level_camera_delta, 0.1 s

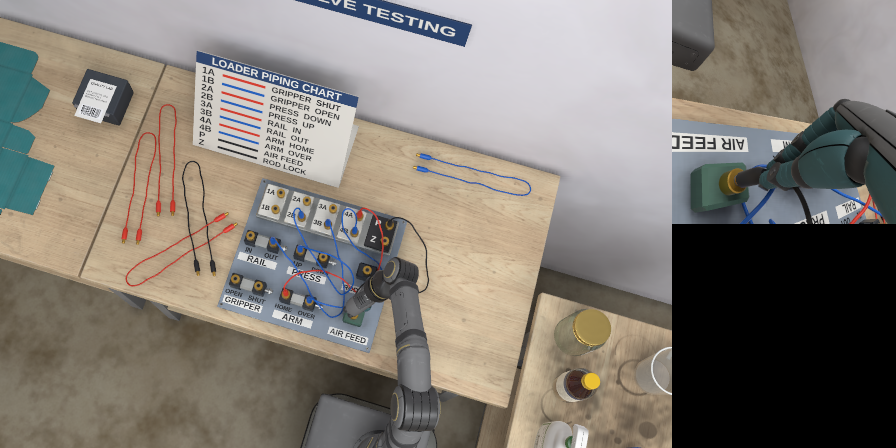R 78 1858 342, -4 100 8, -88 0 -47, 0, tips 14 35 106, 14 47 106, 5 37 55. Base. Camera 1957, 2 96 29, 100 -2 0

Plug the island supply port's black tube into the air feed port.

R499506499500500500500t500511497i502487496m500500501
